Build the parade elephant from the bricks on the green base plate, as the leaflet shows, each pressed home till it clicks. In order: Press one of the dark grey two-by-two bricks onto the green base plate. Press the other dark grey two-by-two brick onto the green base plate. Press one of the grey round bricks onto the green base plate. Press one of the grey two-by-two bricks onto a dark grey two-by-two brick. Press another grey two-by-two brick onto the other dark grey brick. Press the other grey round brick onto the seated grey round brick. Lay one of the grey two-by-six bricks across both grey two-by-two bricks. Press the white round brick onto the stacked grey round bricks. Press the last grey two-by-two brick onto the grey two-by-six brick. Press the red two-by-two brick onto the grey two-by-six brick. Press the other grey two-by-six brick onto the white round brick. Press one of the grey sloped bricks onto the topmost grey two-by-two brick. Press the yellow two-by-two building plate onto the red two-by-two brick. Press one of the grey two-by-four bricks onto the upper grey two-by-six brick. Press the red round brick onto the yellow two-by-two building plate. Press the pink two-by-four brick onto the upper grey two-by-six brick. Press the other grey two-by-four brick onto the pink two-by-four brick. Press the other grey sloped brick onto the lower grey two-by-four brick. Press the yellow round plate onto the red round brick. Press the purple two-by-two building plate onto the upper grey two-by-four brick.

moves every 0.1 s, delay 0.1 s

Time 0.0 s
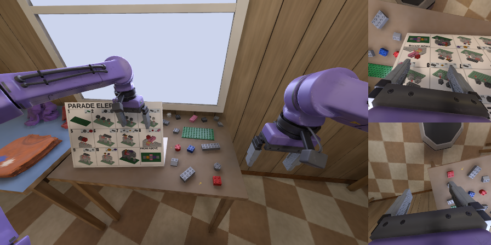C538 R560579303500600500401500512094e619538245 L449583351500600500401500513094e403530281

hold
R500499500 L500499500
R500495500e500496500 L500495500e500496500
R500490500e500490500 L500490500e500490500
R500485500e500484500 L500484500e500484500
R500480500e500479500 L500480500e500479500
R500475499e500475500 L500475500e500475500
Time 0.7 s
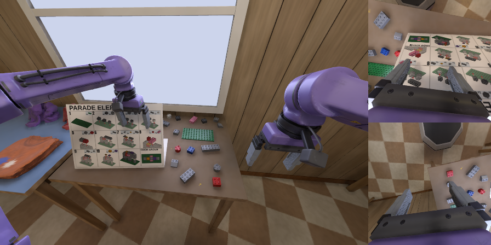C538 R560579303500600500401500512094e619538245 L449583351500600500401500513094e403530281

R500469500e499472499 L500470500e501472499
R500468500e499471499 L500468499e501471499
R500468500e499471499 L500468499e501472499
R500471499e499472500 L500470500e501472500
R500472500e500473500 L500472500e500473500
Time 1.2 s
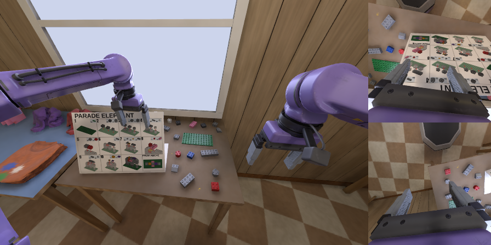C538 R560578303500600500401500512094e619538244 L449582351500600500401500513094e403529280

R500473500e500473500 L500473500e500473500
R500474500e500473500 L500474500e500473500
R500473500e500473500 L500473500e500473500
R500474500e500473500 L500474500e500473500
R500473500e500473500 L500473500e500473500
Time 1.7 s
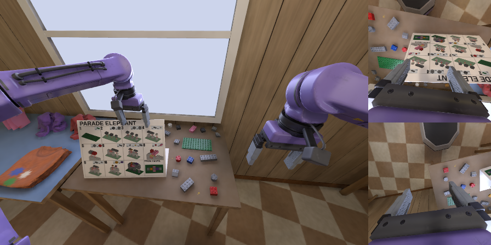C538 R560578303500600500401500512094e619538244 L449582351500600500401500513094e403529280

R500473500e500473500 L500474500e500473500
R500474500e500474500 L500474500e500473500
R500473500e500473500 L500473500e500473500
R500474500e500474500 L500473500e500473500
R500473500e500473500 L500472500e500473500
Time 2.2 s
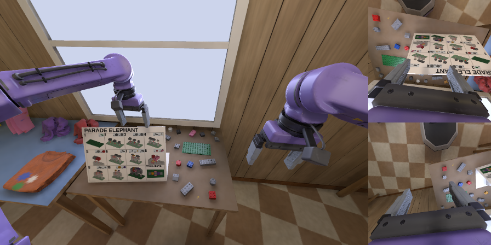C538 R560578303500600500401500512094e619538244 L449582351500600500401500513094e403529280

R500472500e500473500 L500473500e500473500
R500474500e500473500 L500474500e499474500
R500474500e500474500 L500474500e499474500
R500475500e500474500 L500475499e499474500
R500473499e500474500 L500473500e500473500
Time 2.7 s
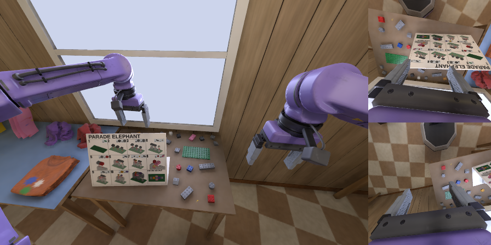C538 R560578303500600500401500512094e619538244 L449582351500600500401500513094e403529280

R500473499e500473500 L500473500e500473500
R500473499e500473500 L500472500e500473500
R500473500e500473500 L500473500e500473500
R500473500e500473500 L500473500e500473500
R500475500e501474501 L500475500e499474500
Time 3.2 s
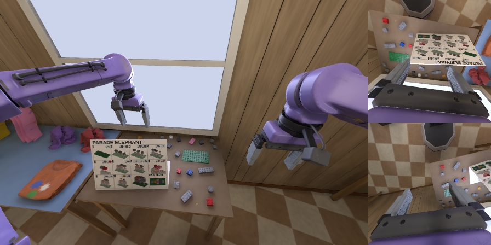C538 R560578303500600500401500512094e619538244 L449582351500600500401500513094e403529280

R500479500e502476501 L500479500e498475501
R500485500e502481501 L500485499e498481501
R500490500 L500491500e499488500
hold
R500498500 L500498500
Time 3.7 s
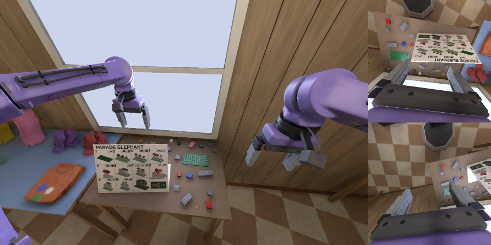C538 R560580303500600500401500512094e619538245 L449584351500600500401500513094e403530281

hold
hold
hold
B502500503
B507500514
B514500529
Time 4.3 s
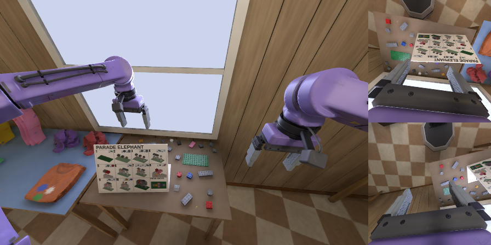C537 R560579303500600500401500512094e619538245 L449583351500600500401500513094e402530281

R499500503 L498501503 B520501544
R498500505 L497502504 B526501556
R497500504 B531502565
B534502570
L498500500 B535502573
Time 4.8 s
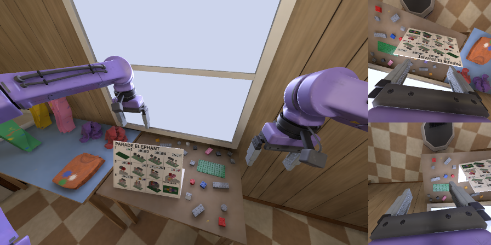C538 R560579303500600500401500512094e619538245 L448583351500600500401500513094e402530280

B535502572
B533502569
B530502561
L500499498 B525501550
L501499498 B518501537
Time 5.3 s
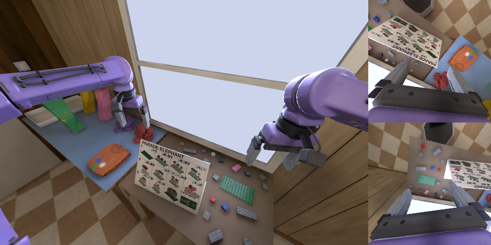C538 R560580303500600500401500512094e619538244 L448584350500600500401500513094e403530279

B511501523
R502499496 B504500508
R502499496 L503498497 B500500494
L502498498 B499500484
B500500475
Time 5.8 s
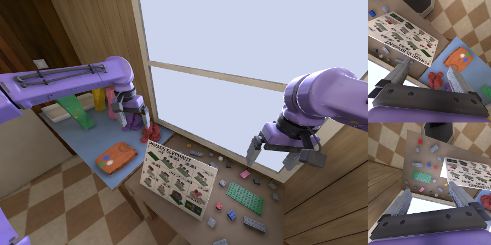C538 R560579303500600500401500512094e619538245 L449583351500600500401500513094e403530281

L501500502 B500500467
R501500501 B500500458
L502500501 B500500450
B500500443
R502500498 B500500437
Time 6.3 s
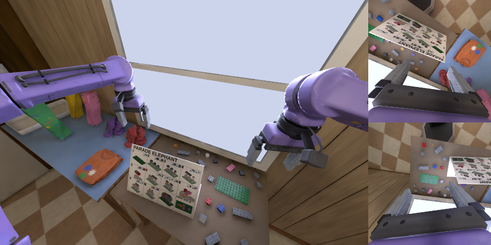C538 R560579302500600500401500512094e620538244 L449583351500600500401500513094e403529280

B500500431
L501500500 B500500427
B500500423
B500500420
B500500417
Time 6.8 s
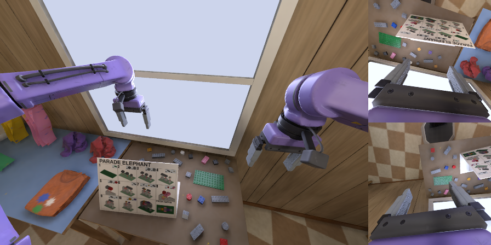C538 R561579302500600500401500512094e620538244 L449583351500600500401500513094e403529280

B500500416
B500500416
B500500418
B500500421
B500500424
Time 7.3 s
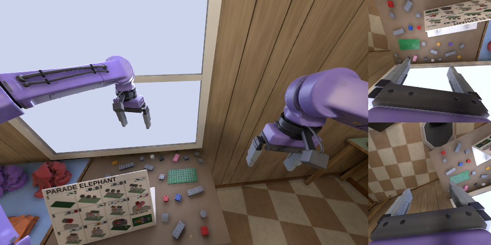C538 R560579302500600500401500512094e619538244 L449583351500600500401500513094e403529281

B500500428
B500500433
B500500439
B500500446
B500500454
